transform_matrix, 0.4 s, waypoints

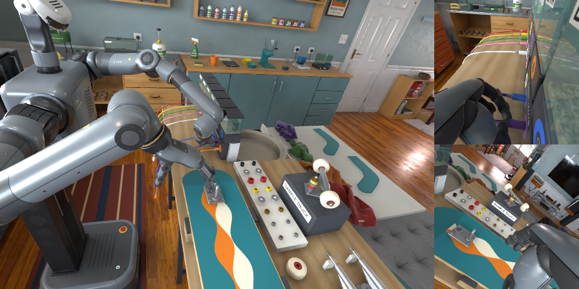R 443 -420 1175, 0 -1 -100, 100 0 0, 96, tips 17 -13 122, 29 106 123, 6 107 125, -18 107 121. L 619 15 978, 56 14 -81, 49 -85 19, 0, tips 13 -40 106, 25 -55 111, 6 -45 64, -14 -43 57. Base. Camera 393 -825 1570, 24 79 -56, 97 -21 12
right matrix: -0.001 1.000 -0.002 0.443 1.000 0.001 -0.005 -0.420 -0.005 -0.002 -1.000 1.175; gripper: 0.096; thumb: 0.017 -0.013 0.122; index: 0.029 0.106 0.123; middle: 0.006 0.107 0.125; ring: -0.018 0.107 0.121
left matrix: 0.668 0.488 0.562 0.619 0.502 -0.853 0.144 0.015 0.549 0.186 -0.815 0.978; gripper: 0.000; thumb: 0.013 -0.040 0.106; index: 0.025 -0.055 0.111; middle: 0.006 -0.045 0.064; ring: -0.014 -0.043 0.057
base: 0.000 0.000 0.000

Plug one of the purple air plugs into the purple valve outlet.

right matrix: 0.001 1.000 -0.004 0.444 1.000 -0.001 -0.004 -0.421 -0.004 -0.004 -1.000 1.174
left matrix: 0.669 0.485 0.563 0.614 0.500 -0.854 0.142 0.015 0.550 0.187 -0.814 0.978; thumb: 0.018 -0.048 0.103; index: 0.023 -0.040 0.102; ring: -0.014 -0.043 0.056
